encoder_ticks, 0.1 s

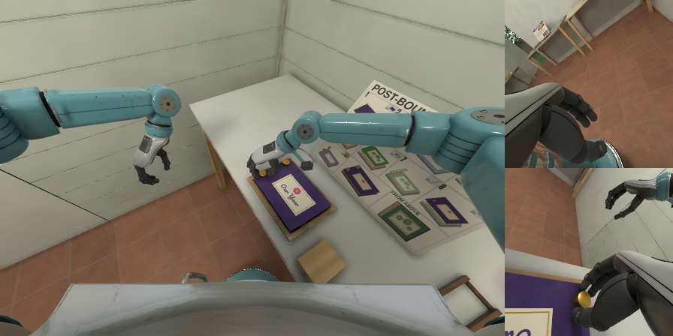R joints 88 31 -102 94 97 -40 -29, 461 -36 884, 1 -2 -100, 8 100 -1, 27, tips 15 25 124, 25 67 125, 6 68 125. L joints 97 38 -107 87 102 -108 -162, 431 287 927, 0 0 -100, 86 -52 0, 33, tips 15 -23 124, 24 -70 125, 7 -71 126. Torso joints 316. Base. Head 0 54. Camera 138 0 1361, 58 0 -81, 0 -100 0
3044,2397,883,3123,3153,1591,1717,27,15,25,124,25,67,125,6,68,125,3147,2477,828,3037,3212,820,206,33,15,-23,124,24,-70,125,7,-71,126,316,0,0,2048,2049,2666

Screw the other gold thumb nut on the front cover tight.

2984,2346,983,2995,3295,1407,1367,28,15,26,124,24,68,125,6,69,125,3148,2478,829,3038,3212,819,205,33,15,-23,124,24,-70,125,7,-71,126,315,0,0,2048,2049,2666
